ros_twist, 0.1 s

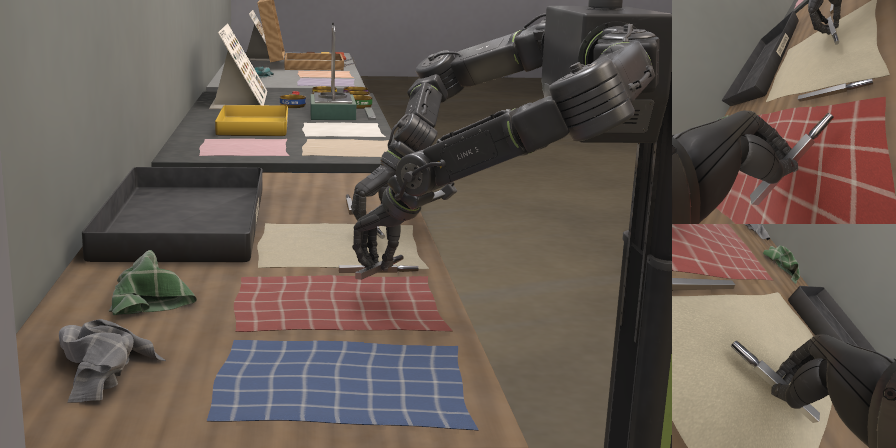R 470 -96 41, 0 0 -100, 96 28 0, 6, tips 12 30 104, 16 49 105, 3 48 105, -11 48 102, -23 44 92. L 484 255 69, 1 1 -100, -71 71 0, 6, tips 13 -29 104, 15 -48 106, 4 -47 105, -10 -45 101, -23 -43 92. Base. Camera 617 1782 570, -4 -96 -27, -100 3 1

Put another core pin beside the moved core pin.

right_twist: {linear: {x: -0.011, y: 0.058, z: -0.007}, angular: {x: 0.00, y: 0.01, z: -0.42}}
right_gripper: {position: 0.000}
right_thumb: {thumb_x: 0.000, thumb_y: 0.000, thumb_z: 0.000}
right_index: {index_x: 0.000, index_y: 0.000, index_z: 0.000}
right_middle: {middle_x: 0.000, middle_y: 0.000, middle_z: 0.000}
right_ring: {ring_x: 0.000, ring_y: 0.000, ring_z: 0.000}
right_little: {little_x: 0.000, little_y: 0.000, little_z: 0.000}
left_twist: {linear: {x: 0.006, y: -0.051, z: 0.004}, angular: {x: 0.01, y: 0.00, z: 0.29}}
left_gripper: {position: 0.000}
left_thumb: {thumb_x: 0.000, thumb_y: 0.000, thumb_z: 0.000}
left_index: {index_x: 0.000, index_y: 0.000, index_z: 0.000}
left_middle: {middle_x: 0.000, middle_y: 0.000, middle_z: 0.000}
left_ring: {ring_x: 0.000, ring_y: 0.000, ring_z: 0.000}
left_little: {little_x: 0.000, little_y: 0.000, little_z: 0.000}
cmd_vel: {linear: {x: 0.000, y: 0.000}, angular: {z: 0.00}}
